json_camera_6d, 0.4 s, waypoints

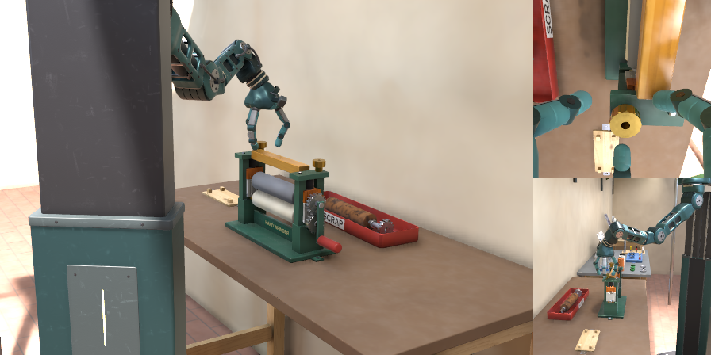R -11 -97 1835, -1 97 23, -100 0 -6, 67, tips 0 -42 152, 37 21 152, -36 21 153. Base. Camera 574, 1 -97 -24
{"arm": {"position": [-0.011, -0.097, 1.835], "rotation": [0.061, 0.233, -0.971, -0.998, 0.001, -0.063], "gripper": 0.067, "thumb": [0.000, -0.042, 0.152], "index": [0.037, 0.021, 0.152], "middle": [-0.036, 0.021, 0.153]}, "base": [0.000, 0.000, 0.000]}

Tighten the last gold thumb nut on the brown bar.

{"arm": {"position": [-0.015, -0.096, 1.835], "rotation": [0.693, 0.180, -0.698, -0.721, 0.156, -0.675], "gripper": 0.053, "thumb": [0.000, -0.034, 0.152], "index": [0.031, 0.018, 0.152], "middle": [-0.029, 0.016, 0.153]}, "base": [0.000, 0.000, 0.000]}
